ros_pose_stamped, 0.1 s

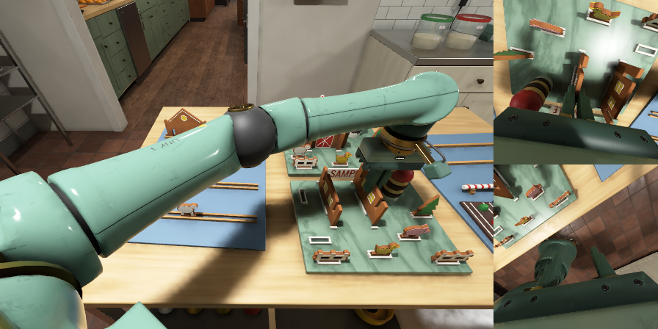R 447 -214 179, 1 1 -100, 26 -96 -1, 55. L 601 5 83, 0 1 -100, -56 83 1, 6. Base. Head 34 43. Camera 166 47 464, 60 41 -68, 56 -83 0
right_pose: {position: {x: 0.4467, y: -0.2143, z: 0.1791}, orientation: {x: -0.991, y: -0.134, z: -0.003, w: 0.003}}
right_gripper: {position: 0.0547}
left_pose: {position: {x: 0.6013, y: 0.0053, z: 0.0832}, orientation: {x: -0.293, y: 0.956, z: 0.004, w: 0.002}}
left_gripper: {position: 0.0059}
base: {forward: 0.0000, left: 0.0000, turn_left: 0.000}
head: {pan: 0.599, tilt: 0.750}

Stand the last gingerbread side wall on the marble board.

right_pose: {position: {x: 0.4466, y: -0.2144, z: 0.1792}, orientation: {x: -0.991, y: -0.134, z: -0.003, w: 0.003}}
left_pose: {position: {x: 0.6010, y: 0.0046, z: 0.0795}, orientation: {x: -0.293, y: 0.956, z: 0.006, w: 0.001}}
left_gripper: {position: 0.0057}
base: {forward: 0.0000, left: 0.0001, turn_left: 0.000}
